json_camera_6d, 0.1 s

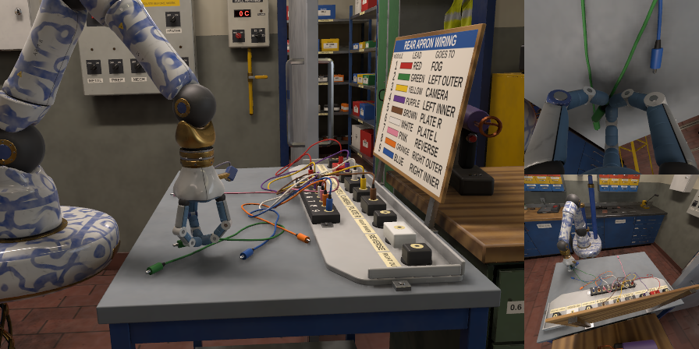R -110 127 899, 2 97 23, 41 20 -89, 3, tips 0 -13 132, 4 3 132, -9 5 132. Base. Camera 1203, -3 -97 -22
{"arm": {"position": [-0.110, 0.127, 0.899], "rotation": [0.914, -0.110, 0.391, 0.405, 0.200, -0.892], "gripper": 0.003, "thumb": [0.000, -0.013, 0.132], "index": [0.004, 0.003, 0.132], "middle": [-0.009, 0.005, 0.132]}, "base": [0.000, 0.000, 0.000]}

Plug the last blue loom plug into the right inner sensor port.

{"arm": {"position": [-0.107, 0.114, 0.891], "rotation": [0.910, -0.111, 0.399, 0.413, 0.199, -0.888], "gripper": 0.000, "thumb": [0.000, -0.011, 0.131], "index": [0.001, 0.000, 0.130], "middle": [-0.007, 0.003, 0.131]}, "base": [0.000, 0.000, 0.000]}
